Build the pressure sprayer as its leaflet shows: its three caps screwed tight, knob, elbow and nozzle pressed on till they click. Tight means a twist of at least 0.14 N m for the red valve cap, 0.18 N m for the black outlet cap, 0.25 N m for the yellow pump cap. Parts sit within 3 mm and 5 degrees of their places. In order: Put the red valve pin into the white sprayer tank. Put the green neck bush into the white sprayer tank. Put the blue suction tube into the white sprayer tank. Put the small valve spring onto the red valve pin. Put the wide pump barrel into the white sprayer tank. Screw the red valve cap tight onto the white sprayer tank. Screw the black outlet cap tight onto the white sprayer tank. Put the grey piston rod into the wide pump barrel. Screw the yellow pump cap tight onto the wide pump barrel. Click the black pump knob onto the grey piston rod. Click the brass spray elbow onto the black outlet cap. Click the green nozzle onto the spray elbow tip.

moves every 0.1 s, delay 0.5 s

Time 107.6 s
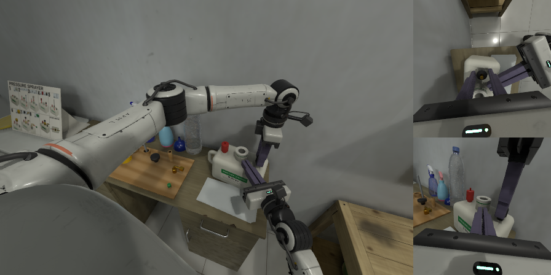C539 R537614349478515596597500523003e559615211 L551612350500600501497501400038e478545334 E536540

L500502501499447500500
L500501501500448500500
L500501501500448500500
L500501501500447500500
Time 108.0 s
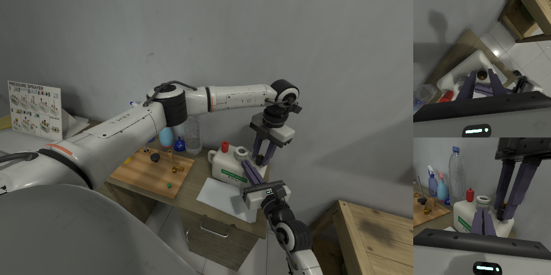C539 R537614349478515596597500523003e559615211 L551612350500600501571501429038e478546334 E536540

L500501501500447501500
L501501501500447500500
L501501500500451500500
L500501501499470500500
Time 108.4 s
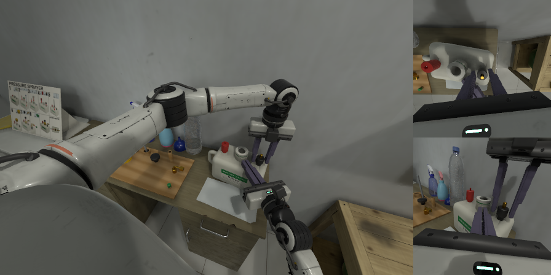C539 R537614349478515596597500523003e559615211 L551612350500600500600500503038e478547334 E536540

L500501501500490500500
L501501501500498500500
hold
hold
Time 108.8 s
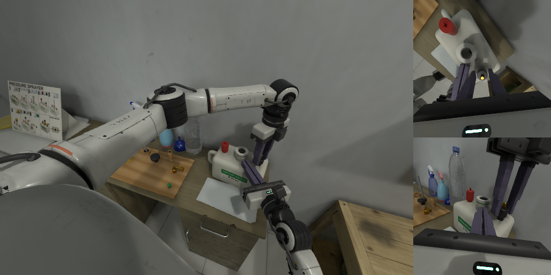C539 R537614349478515596597500523003e559615211 L551612350500600500567500574038e478548334 E536540

L500501501500501500462
hold
hold
hold
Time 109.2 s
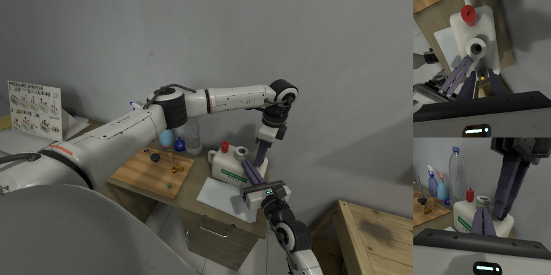C539 R537614349478515596597500523003e559615211 L551612350500600500552500585038e478548334 E536540

hold
hold
L500501500500503500500
L500501500500522500500
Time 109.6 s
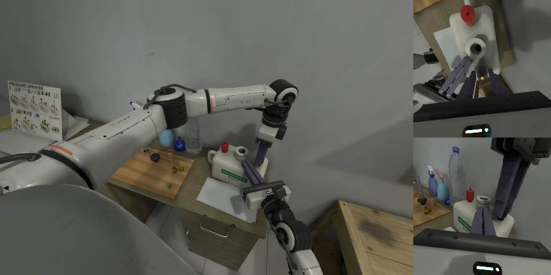C539 R537614349478515596597500523003e559615211 L551612350500600500553500585038e478548334 E536540

L500501500500543500500
L500501500500552500500
L500501500500553501500
L500501501500553501500
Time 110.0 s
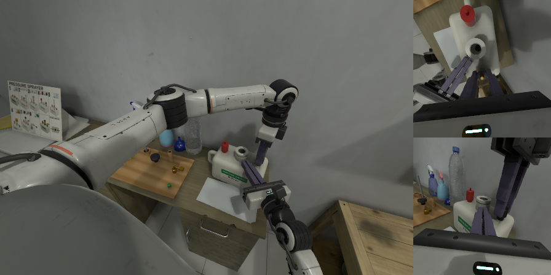C539 R537614349478515596597500523003e559615211 L551612350500600500553500585029e478548334 E536540

L500501500500553500500
L500501500500553500500
L500501501500553501500
L500501501500553501500
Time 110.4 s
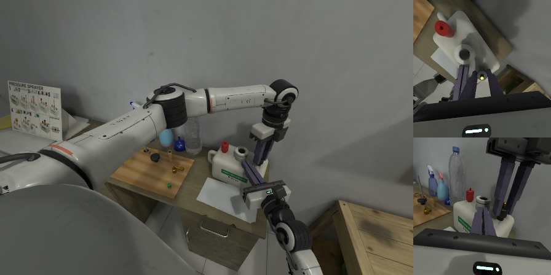C539 R537614349478515596597500523003e559615211 L551612350500600500593500536029e478547334 E536540

L500501501500553500500
L499501500500553500500
L499501501500553501500
L500502501500553501500
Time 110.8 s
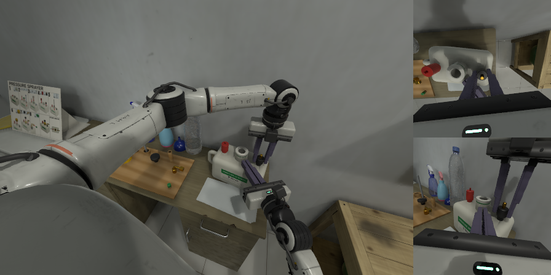C539 R537614349478515596597500523003e559615211 L551612350500600500590500457029e478546334 E536540

L500502501500553500500
L499502501500553500500
L499502501500553500500
L500502501500553500500
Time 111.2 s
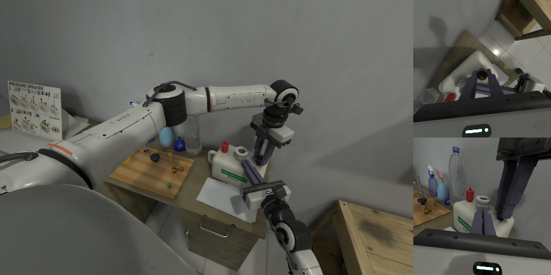C539 R537614349478515596597500523003e559615211 L551612350500600501530501405029e478546334 E536540

L500502501500553500500
L500502501500553500500
L500502501500553500500
L500502501500553500500
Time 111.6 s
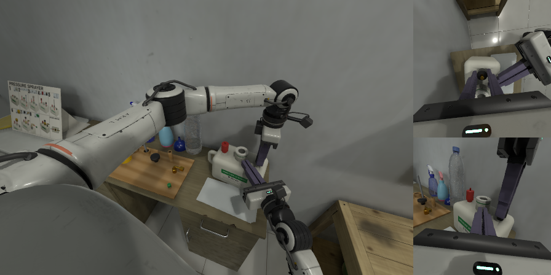C539 R537614349478515596597500523003e559615211 L551613350500600501460501408029e478545334 E536540

L500502501500553500500
L500502501500553500500
L500502501500553500500
L500502501500553500500
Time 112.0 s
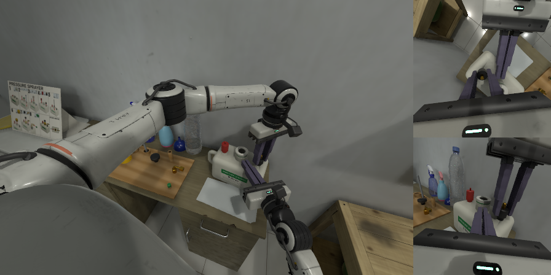C539 R537614349478515596597500523003e559615211 L551613350501600500403501476029e478545334 E536540

L500502501500550500500
L500502501500531500500
hold
hold
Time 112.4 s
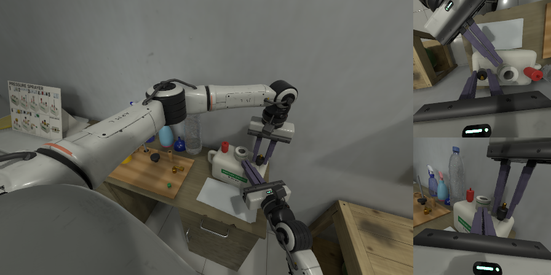C539 R537614349478515596597500523003e559615211 L551613350500600500416500554029e478545334 E536540

hold
L500502501500500500510
L500502501500500500509
hold
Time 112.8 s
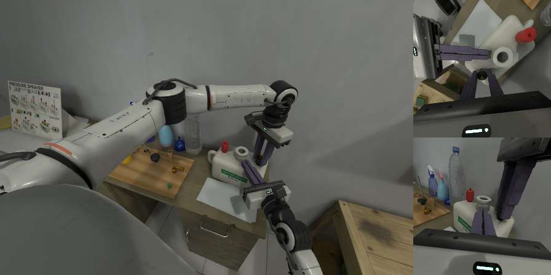C539 R537614349478515596597500523003e559615211 L551613350500600500459500591029e478544334 E536540

hold
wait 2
L501500501500487500500
L501499501500464500500
L501499501500448500500
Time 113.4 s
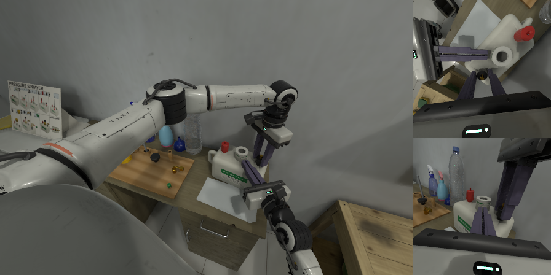C539 R537614349478515596597500523003e559615211 L551613350500600500460500592038e478544334 E536540

L500500501500444499500
L500501500500443499500
L500502501499443500500
L500501501499443500500
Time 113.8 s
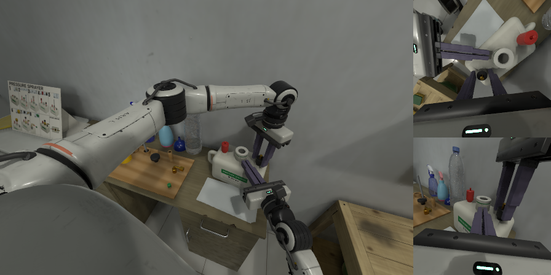C539 R537614349478515596597500523003e559615211 L551613350500600500437500578038e478544334 E536540

L500501500500443500500
L500501501500443500500
L501501501500443500500
L500501501500443500500
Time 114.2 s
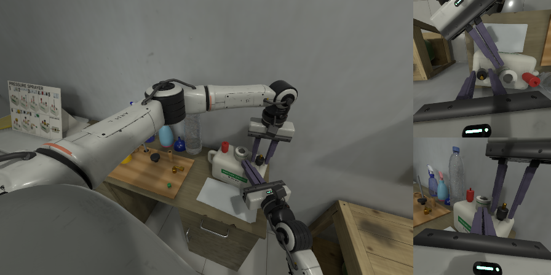C539 R537614349478515596597500523003e559615211 L551613350501600501401501513038e477545334 E536540

L500501501500443500500
L500501501500443500500
L501501501500444499500
L501501501500444499500
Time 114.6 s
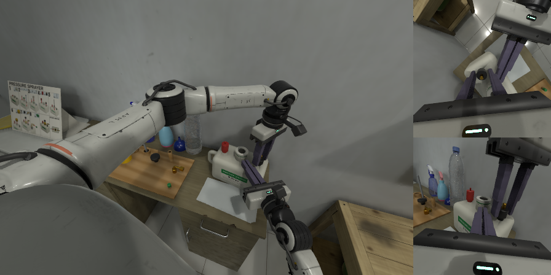C539 R537614349478515596597500523003e559615211 L551613350500600501434501425038e478545334 E536540

L500501501499443500500
L500501500499443500500
L500501500500443500500
L500501501500443500500
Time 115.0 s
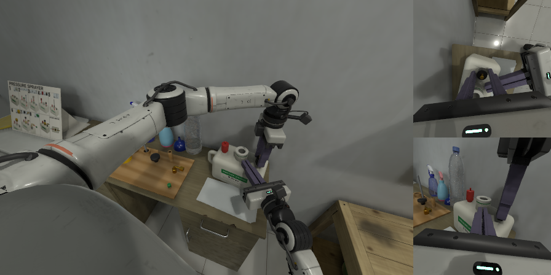C539 R537614349478515596597500523003e559615211 L551613350500600501505501400038e478546334 E536540

L500501501500443500500
L500501501500443501500
L501501501500444500500
L501501501500444500500
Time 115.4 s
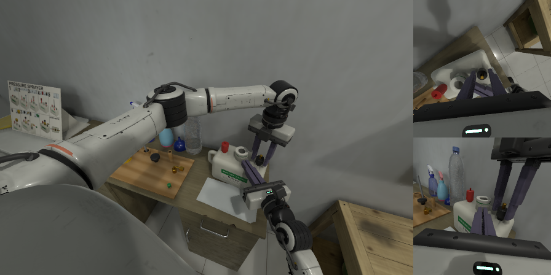C539 R537614349478515596597500523003e559615211 L551613350500600500586500449038e478547334 E536540

L500501501499443500500
L500501501500443500500e499499500
L500501501500443500500
L501501501500456500500
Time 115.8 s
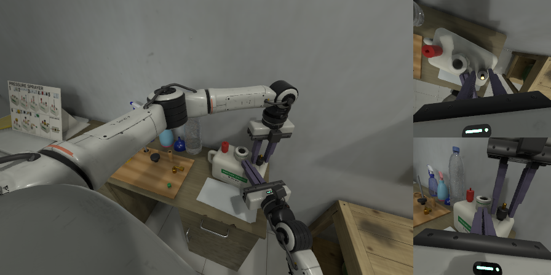C539 R537614349478515596597500523003e559615211 L551613350500600500594500533038e478548334 E536540

L500501501499479500500
hold
hold
hold
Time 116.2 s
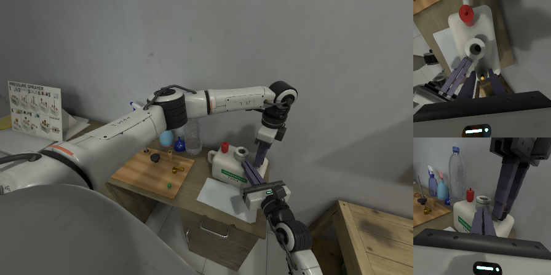C539 R537615349478515596597500523003e559615211 L551614350500600500535500594038e478548334 E536540

L501501501500501500462
hold
hold
hold
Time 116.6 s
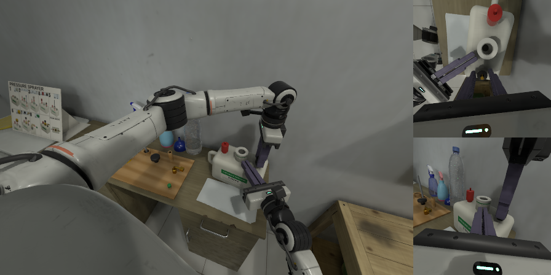C539 R537615349478515596597500523003e559615211 L551613350501600499517500599038e478549334 E536540

hold
hold
L500501500500512501500
L500501500500534500500
L500501500500550500500
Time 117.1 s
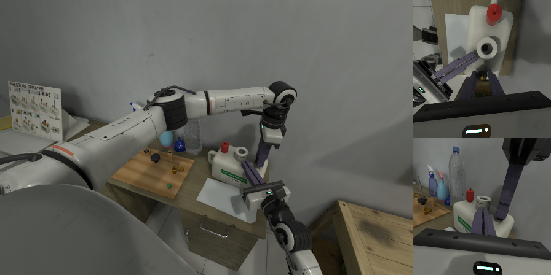C539 R537615349478515596597500523003e559615211 L551614350501600500517500598029e478549334 E536540

L500501500500554500500
L500501500500554500500
L500501500500554500500
L500502500500555500500
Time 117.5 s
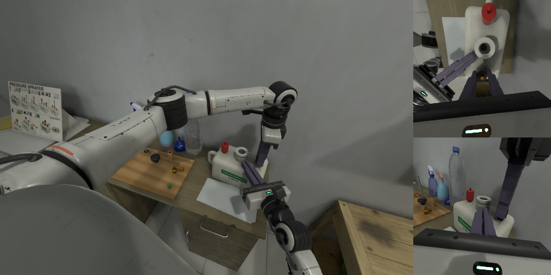C539 R537615349478515596597500523003e559615210 L551614350500600500541500591029e478548334 E536540

L500502501500555500500
L500502501500554500500
L500502501500554500500
L500502500500555500500
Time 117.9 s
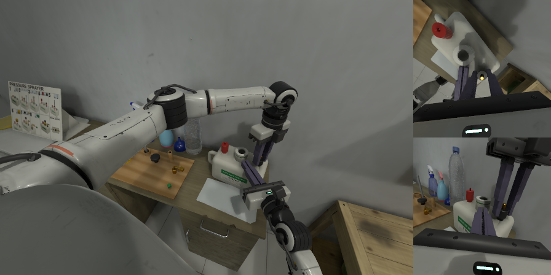C539 R537615349478515596597500523003e559615211 L551614350500600500591500541029e478548334 E536540

L500502501500555500500
L500502501500554500500
L499502501500554500500
L499502501500555500500
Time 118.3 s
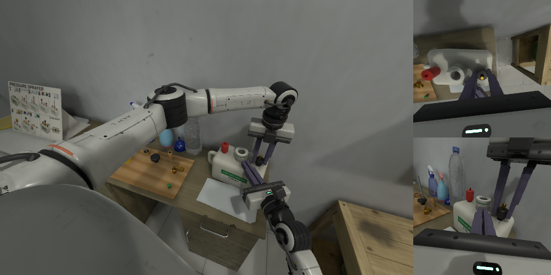C539 R537615349478515596597500523003e559615211 L551614350500600500591500460029e478547334 E536540

L499502501500555500500
L499502501500554500500
L499502501500554500500
L500502501500554500500
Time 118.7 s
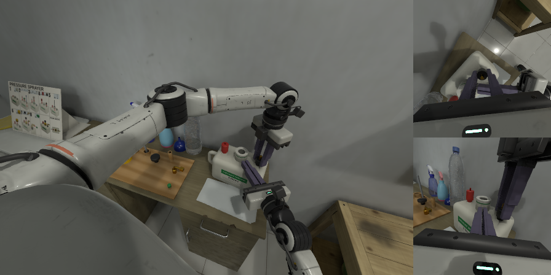C539 R537615349478515596597500523003e559615211 L551614350500600501521501402029e478546334 E536540

L500502501500554500500
L500502501500555500500
L500502501500555500500
L500502501500548500500
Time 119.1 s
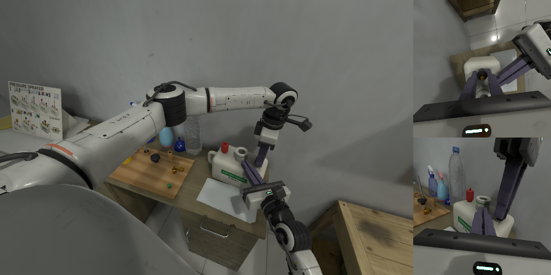C539 R537615349478515596597500523003e559615211 L551614350500600501441501419029e478546334 E536540

L500502501500537500500
L500502501500529500500
L500502501500527500500
L500502501500521500500
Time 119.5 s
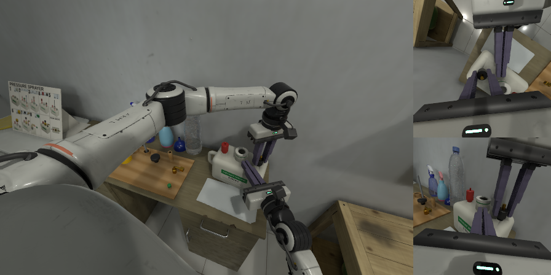C539 R537615349478515596597500523003e559615211 L551614350500600500400500490029e478545334 E536540

L500502501500511500500
hold
hold
L500502501500501500510
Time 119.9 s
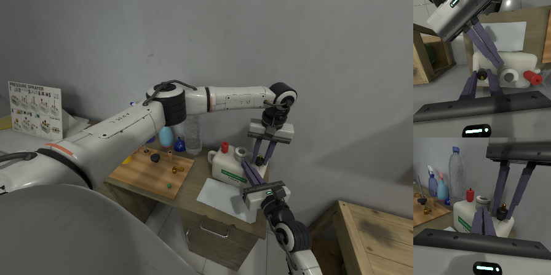C539 R537615349478515596597500523003e559615211 L551614350500600500408500539029e478545334 E536540

L500502501500501500509
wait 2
L501499501
R500513498 L501489501
R500510498 L499477502500497500500
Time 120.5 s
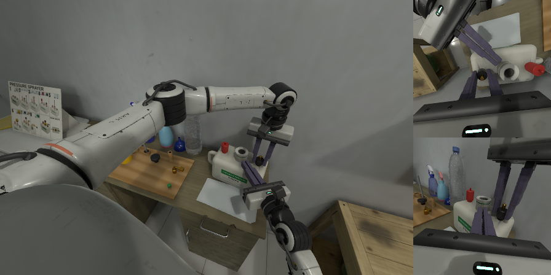C539 R537615349478515596597500523003e559615211 L551614350501600500412500547029e478545334 E536540

R500506499 L490467504502486499500
R500502500 L480462508505473498500
R500499500 L467466511508461496500
R500496499500500500500 L456473514509454494500
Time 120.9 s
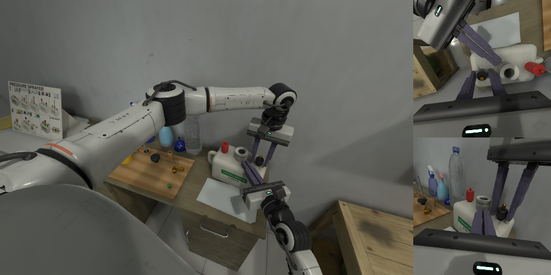C539 R537615349478515596597500523003e559615210 L551614350500600500412500547038e477544334 E536540

R501493495 L447479516508453492500
R505493489500499500500 L442483517507455491500
R516494485500497500500 L439487517506457491500
R526496484501495500500 L439490518506460490500
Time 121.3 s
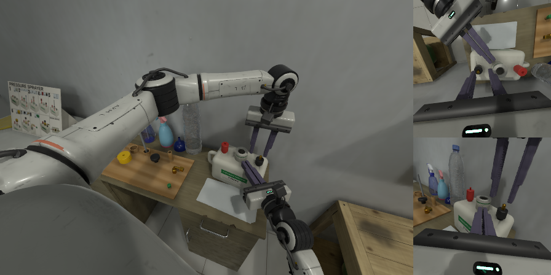C539 R537615349478518596597500523003e558615210 L545599352502600507402501520038e466537337 E536540

R531497486501493500500 L438493518506463489500
R531499488500492500500 L437496518505464488500
R525500492500494500500 L438498518505465487500
R517500495500496500500 L438500517505466487500
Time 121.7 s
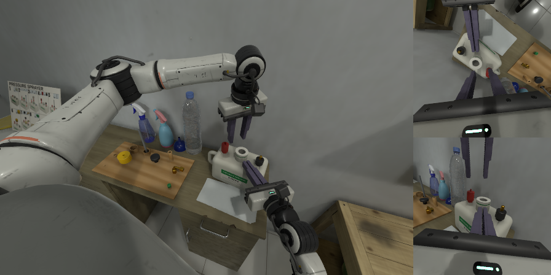C539 R539612345476518595597500524003e563615207 L521590359505597522413515453038e440534338 E536540

R508500497 L437502517505466485500
L437504518505467484500
L438506517505467483500
L439508517505466481500
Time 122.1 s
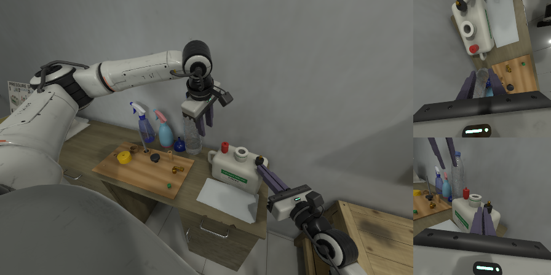C539 R552611339467518593594500533003e587606203 L493587367507594535457534416038e412537330 E536540

Re499501500 L440512517505465478500e466504449
L441515517505464476500e472506449
L445519516505463473500e478504453
Re500499500 L450523514505463471500e484505458
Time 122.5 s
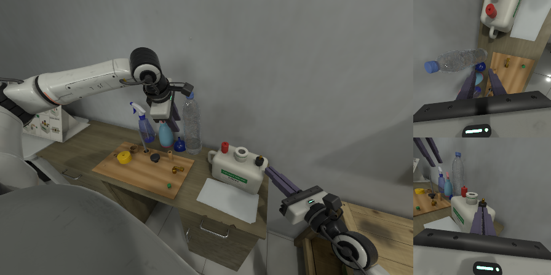C539 R555611338465518592593500536003e592603202 L465588374508588546513545412038e389540311 E536540

L460522512505467473500
L472519509505474477500
L483514505503483485500
L491507503501490492500
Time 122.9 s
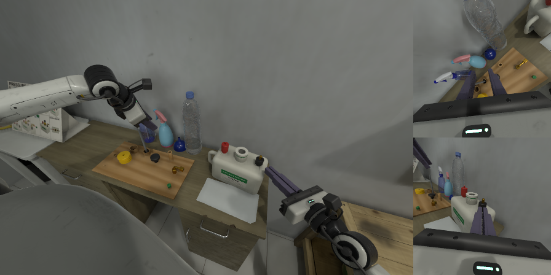C539 R555610338465517592593500536003e592604203 L438593382510581558571535439038e376541289 E536540

L496503501501495497500
hold
L500500500500500500500
hold
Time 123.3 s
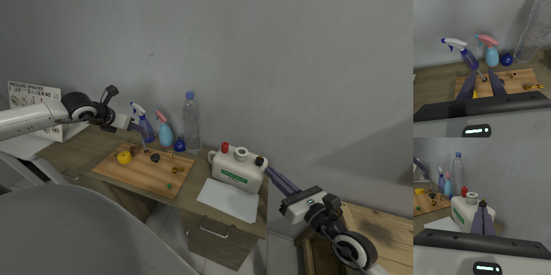C539 R555611338465518592593500536003e592604202 L422603386511573568598505480038e373544278 E536540

hold
L501506504500500500494
L502512509
L502516512
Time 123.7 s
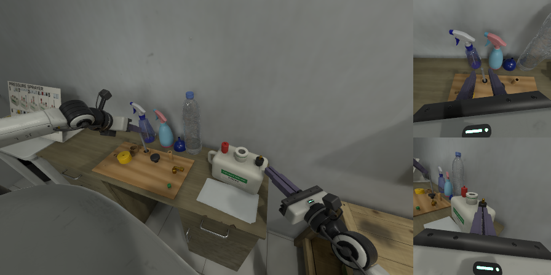C539 R555611338465518592593500536003e592604203 L421604387510571569599500486038e373544278 E536540

L502517512
L502516512500501500500
L501514511
L501510508
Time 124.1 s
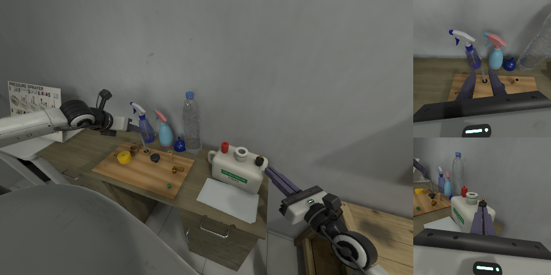C539 R555611338465517592593500536003e592604203 L421606388510572569599500486038e374544280 E536540

L501506504
hold
L500500501
hold
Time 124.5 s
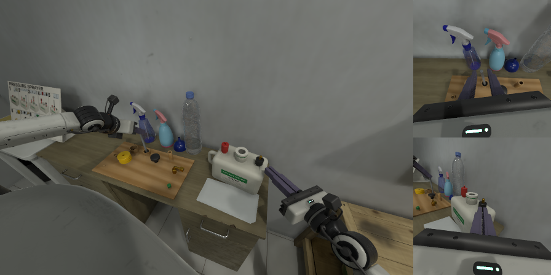C539 R555611338465518592593500536003e592604203 L422613393510572569599500485032e376544287 E536540

L500500500
hold
hold
hold
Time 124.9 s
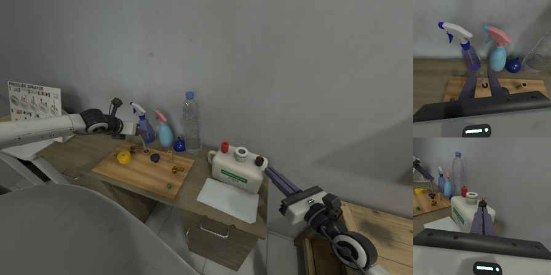C539 R555611338465518592593500536003e592604203 L422615395510572569599500485032e376544288 E536540

L500499499
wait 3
R500500500500500500540 L500500500500500500468
hold
hold
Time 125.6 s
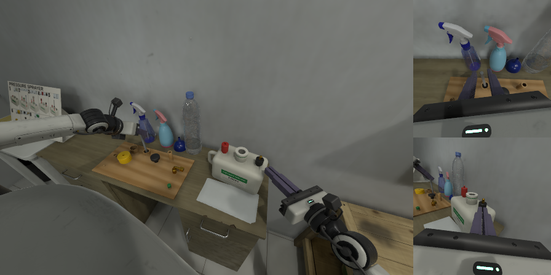C539 R555611338465517592593500536003e592604203 L422615395511572569599500485032e376544288 E536540

hold
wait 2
L500495500
L500485500
L502476499e499502496
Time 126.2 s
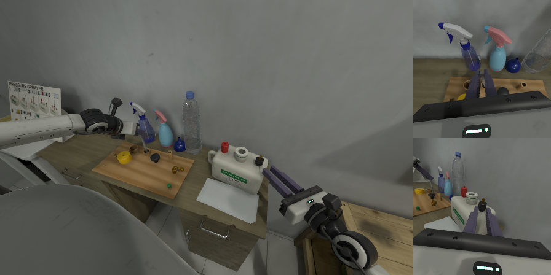C539 R555611338465517592593500536043e592604203 L422615395511572569599500485009e376544288 E536540

L506470498499501501500e498503495
L518469494498503501500
L533475487496505502500
L544479483495506503500
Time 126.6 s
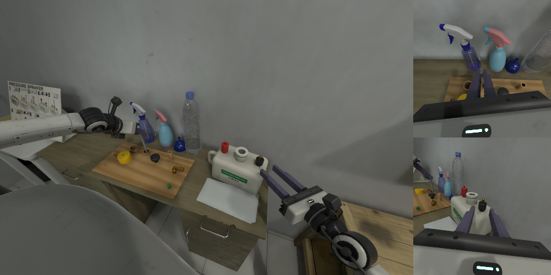C540 R555611338465518592593500536043e592604202 L422612395511572569599500485009e376544287 E536540

L547481482495507503500
L547482482496507503500
L547482482496508502500
L547482482496508502500
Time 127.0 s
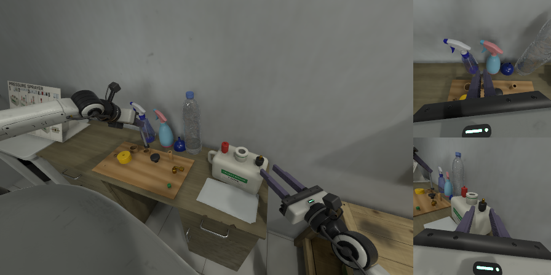C539 R555611338465517592593500536043e592604203 L430599392512574566598501481009e376544288 E536540

L547482482496508502500
L548483483496509501500
L549483483497509500500
L549484483498509500500
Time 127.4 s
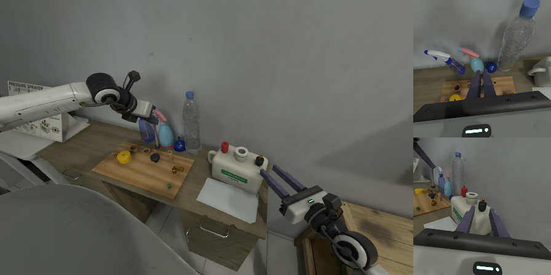C539 R555611338465517592593500536043e592604203 L451590384516579560595504470009e381542298 E536540

L549484484499509499500e527489526
L549484485499509498500e528487524
L550484485500509498500
L550485486501509497500
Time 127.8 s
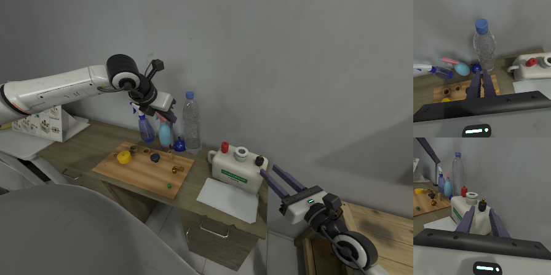C539 R555611338465517592593500536043e592604203 L470584377520582553591504459009e387540308 E536540

L551485487502509496500
L551486487503509496500
L552486488504509495500e533490515
L553486489505509495500e532490513
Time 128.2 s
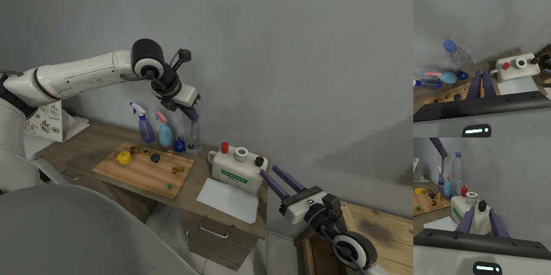C539 R555611338465518592593500536043e592604203 L495576369529582548584502446009e403534323 E536540

L552486490505508494500e532492511
L542494491505507494500
L526509495503504496500
L511517498502502498500
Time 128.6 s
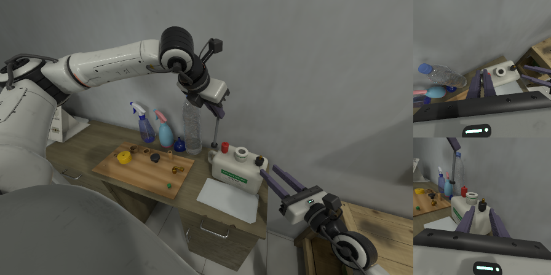C539 R555611338465517592593500536043e592604202 L518569363540578547576500435009e417531332 E536540

L503514499
L500507500
hold
hold
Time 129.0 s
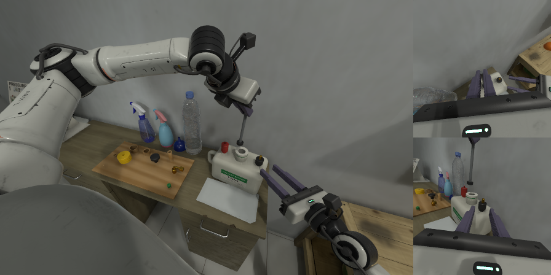C539 R555611338465517592593500536043e591604203 L536567360550572548569500428009e428529336 E536540

L500500500
hold
L500502500
L500504500499500500500
